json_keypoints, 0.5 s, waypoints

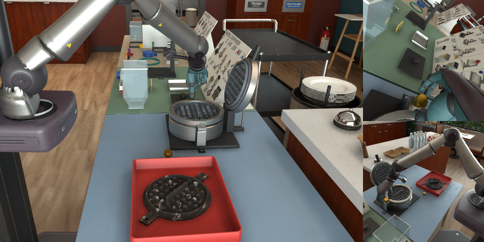R 536 362 110, 0 -1 -100, 9 100 -1, 33, tips 15 23 124, 24 70 125, 6 71 125, -10 40 66, -21 39 60. Base. Camera 468 -865 581, 2 90 -44, 100 -1 2
{"arm": {"points": [536.0, 363.0, 230.5, 533.3, 335.3, 110.8, 538.1, 387.9, 110.2], "thumb": [14.8, 22.7, 124.3], "index": [23.9, 70.5, 124.9], "middle": [6.4, 70.7, 125.0], "ring": [-9.6, 40.3, 66.1], "little": [-21.0, 39.3, 59.9]}, "base": [0.0, 0.0, 0.000]}

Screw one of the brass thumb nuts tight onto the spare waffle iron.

{"arm": {"points": [538.2, 361.3, 231.7, 561.7, 348.7, 111.7, 514.6, 374.1, 111.8], "thumb": [14.7, 22.7, 124.3], "middle": [6.4, 70.6, 125.0], "ring": [-9.6, 40.2, 65.3], "little": [-21.7, 39.4, 59.4]}, "base": [0.1, -0.1, 0.000]}
